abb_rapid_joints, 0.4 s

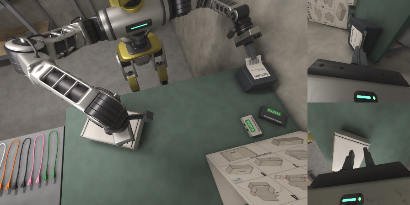R joints 122 27 -117 74 -60 88 -51, 520 -171 165, 0 0 -100, 100 1 0, 28. L joints 124 132 -115 132 -113 46 -87, 361 471 94, 87 4 -50, -50 6 -86, 0. Torso joints 354. Base. Camera 658 -85 641, -41 6 -91, 32 94 -8
T_ROB_R: MoveAbsJ [121.8,27.1,-116.9,74.2,-60.3,87.9,-50.7], vmax, fine, tool0;
T_ROB_R: g_MoveTo 28.4;
T_ROB_L: MoveAbsJ [124.1,132.0,-115.3,131.8,-112.7,45.6,-87.3], vmax, fine, tool0;
T_ROB_L: g_MoveTo 0.1;
Set_torso [354.2];
Set_base [0.0,0.0,0.0];

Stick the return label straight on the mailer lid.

T_ROB_L: MoveAbsJ [124.1,131.6,-114.5,132.1,-112.4,46.2,-86.7], vmax, fine, tool0;
T_ROB_L: g_MoveTo 0.5;
